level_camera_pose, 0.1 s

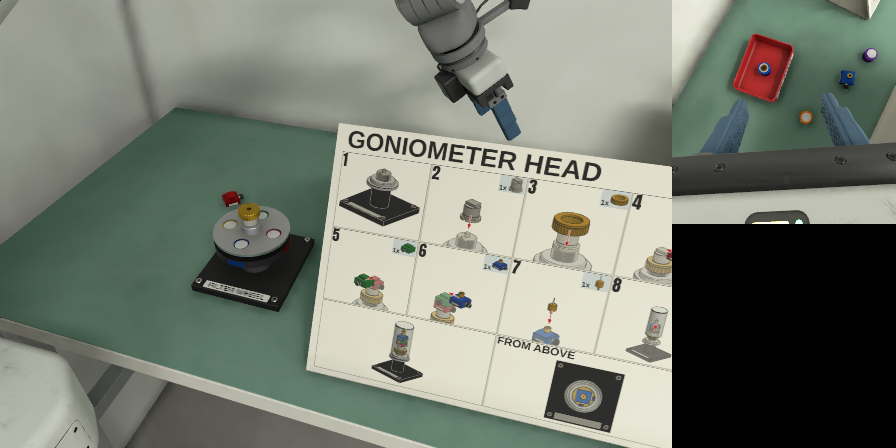R 233 330 648, 56 82 15, 27 -1 -96, 70. Base. Camera 527, 0 63 77, 100 0 0
R558583412556582515527499404070 B500500500

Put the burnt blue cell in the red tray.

done
